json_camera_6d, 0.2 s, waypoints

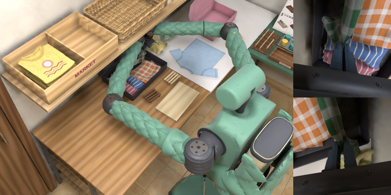R -26 -352 2172, -24 45 86, -76 -64 13, 9. L -106 -265 2101, -24 45 86, 75 64 -13, 3. Base. Camera 2474, 4 -61 -80
{"right": {"position": [-0.026, -0.352, 2.172], "rotation": [-0.608, 0.618, -0.498, -0.756, -0.643, 0.125], "gripper": 0.009}, "left": {"position": [-0.106, -0.265, 2.101], "rotation": [0.611, -0.619, 0.494, 0.755, 0.644, -0.127], "gripper": 0.003}, "base": [0.000, 0.000, 0.000]}

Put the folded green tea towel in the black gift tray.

{"right": {"position": [-0.021, -0.342, 2.181], "rotation": [-0.608, 0.619, -0.497, -0.756, -0.643, 0.125], "gripper": 0.005}, "left": {"position": [-0.100, -0.254, 2.110], "rotation": [0.611, -0.619, 0.494, 0.755, 0.644, -0.126], "gripper": 0.000}, "base": [0.000, 0.000, 0.000]}
